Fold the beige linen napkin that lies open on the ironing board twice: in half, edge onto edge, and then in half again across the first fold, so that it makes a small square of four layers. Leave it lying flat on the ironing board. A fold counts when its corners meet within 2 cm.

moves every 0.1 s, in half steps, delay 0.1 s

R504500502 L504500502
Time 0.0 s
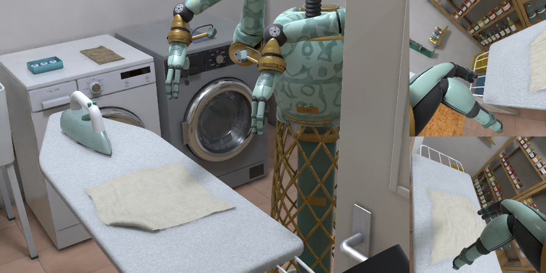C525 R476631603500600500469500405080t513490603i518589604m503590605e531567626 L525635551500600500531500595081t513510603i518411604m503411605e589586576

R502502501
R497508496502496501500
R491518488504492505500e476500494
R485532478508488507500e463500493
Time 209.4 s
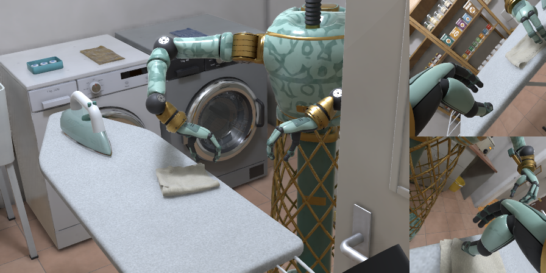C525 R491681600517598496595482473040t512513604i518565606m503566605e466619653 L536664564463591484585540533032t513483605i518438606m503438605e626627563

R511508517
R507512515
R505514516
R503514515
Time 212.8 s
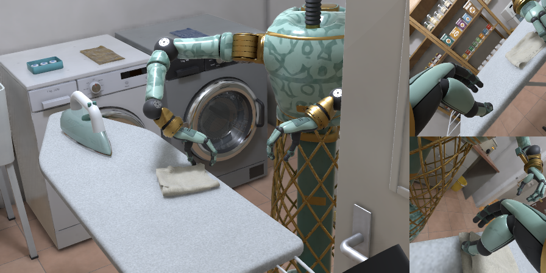C525 R488687604517598495595483474040t513513604i518565606m503566605e466620655 L536664564463591484585540533032t513483605i518438606m503438605e626627563

R499500506t499500500
R499500506
R496500507
R498500508
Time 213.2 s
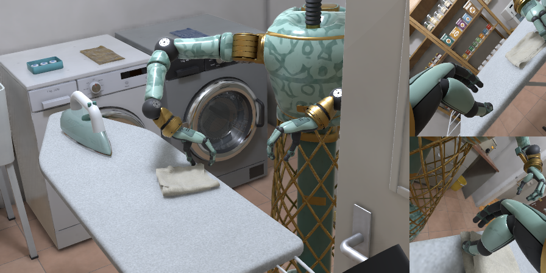C525 R487687604517598495595483473038t512514604i518565606m503566605e466620656 L537664564463591484585540533032t513483605i518438606m503438605e626627563

Rt500498501
R503500504
hold
Rt501497500
R502498501
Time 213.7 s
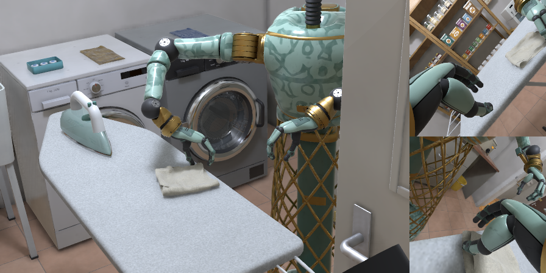C525 R486687605517598495595483473038t512515605i518565606m503566605e466621656 L537664564463591484585541533032t513483605i518438606m503438605e626627563

R501482503t502496500
R497464501
R481456492t501500500
R463454484t500501500
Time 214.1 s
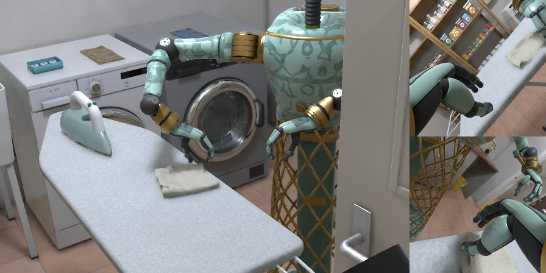C525 R485683605517598495595483473041t513512605i518565606m503566605e466621658 L536664564463591484585540533032t513483605i518438606m503438605e626627563

R451460478
R444470474t499501500
R447478476500500500500
R457484479
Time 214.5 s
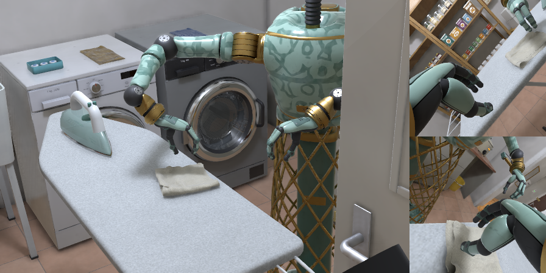C525 R474675600517598495595482473040t513512605i518565606m503566605e465617651 L537664564463591484585541533032t513483605i518438606m503438605e626627563

R476492489
hold
hold
hold
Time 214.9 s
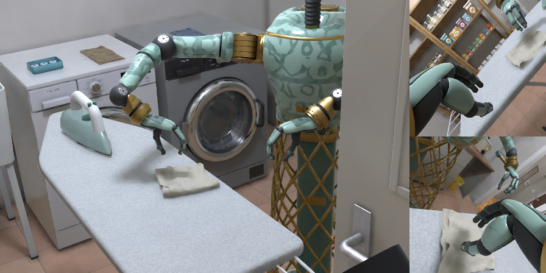C525 R468673597517598495595482473040t513513605i518565606m503566605e465615645 L536664564463591484585540533032t513483605i518438606m503438605e626627563

hold
hold
R508474518503510504500t500492500i500508500m500508500 L508494502t500509500i500491500m500492500
R517448536503522506500t500484500i500517500m500517500 L514490503t500517500i500483500m500483500
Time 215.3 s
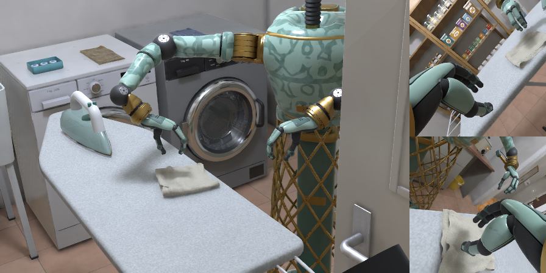C525 R468673597517598495595482473040t513513605i518565606m503566605e465615645 L537664564463591484585540533032t513483605i518438606m503438605e626627563

R526442548502526508500t500478499i500522499m500523500 L517488507t500524500i500476500m500479501
R531446551502528508500 L515488506t500520499m500479500
R532456550505530507500i500508498e524556556 L514488503t500513498
R532466545508530507500e525538546 L513490500i500495499
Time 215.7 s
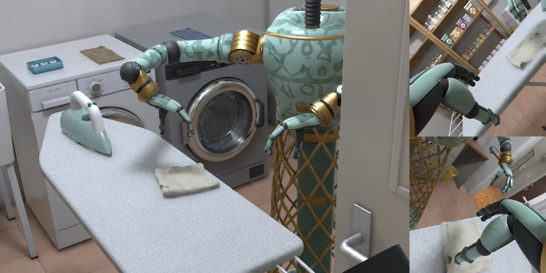C525 R472661606510599494589488455080t512493604i518586605m503587606e469626665 L539662565463591484585541532076t512505605i518416605m503417606e629625563

R532474545510530508500e527540538 L514490499
R534476546507530508500 L515490501
R532480545506526506500 L514490503
R527486538507520504500 L513490505
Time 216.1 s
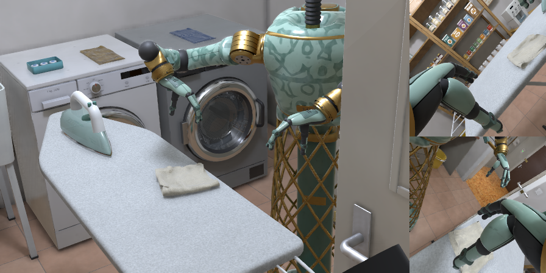C525 R478655616502600497576497435080t512490603i518589604m503590605e475636674 L542659565463591484585540533081t512510603i518411604m503410605e632623564

R517494523504512502500
R507498508 L504498500
hold
hold
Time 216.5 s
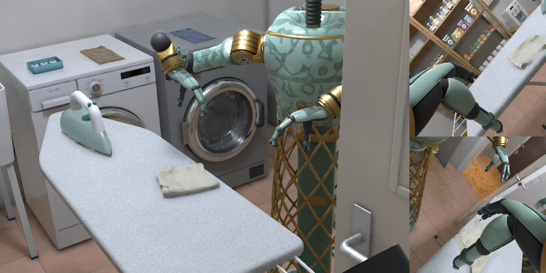C525 R482653621500600499569500427080t512490603i518589604m503590605e479639678 L543658565463591484585541532081t512510603i518411604m503410605e633622565

hold
hold
hold
R504498500
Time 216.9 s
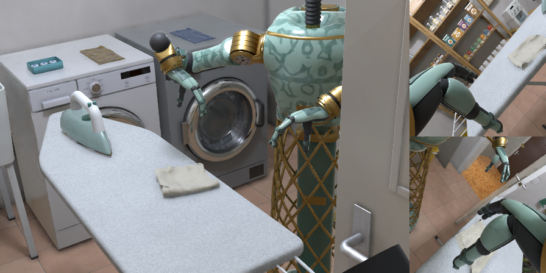C525 R481653621500600500569500428080t512490603i518589604m503590605e479639678 L543658565463591484585540533081t512510603i518411604m503410605e633622565

R504498500 L504500502
hold
hold
hold
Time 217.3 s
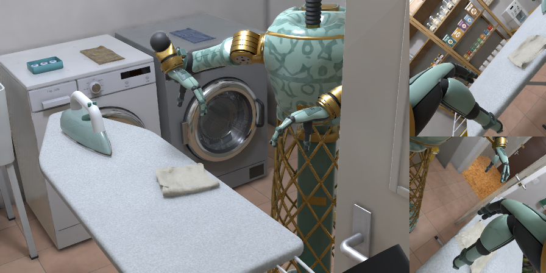C525 R482653621500600500569500428080t512490603i518589604m503590605e478639678 L543658565463591484585540533081t512510603i518411604m503410605e633622565

hold
hold
hold
hold
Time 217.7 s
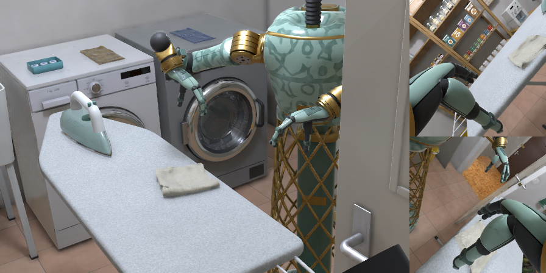C525 R482653621500600500569500428080t512490603i518589604m503590605e478639678 L543658565463591484585540533081t512510603i518411604m503410605e633622565

hold
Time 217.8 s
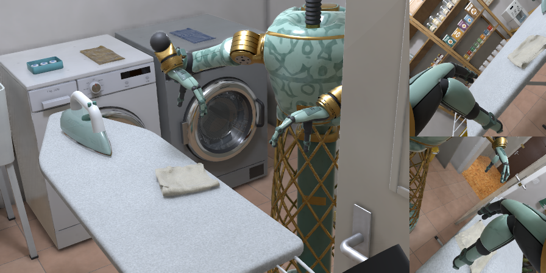C525 R482653621500600500569500428080t512490603i518589604m503590605e478639678 L543658565463591484585540533081t512510603i518411604m503410605e633622565

hold
hold
hold
hold
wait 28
done
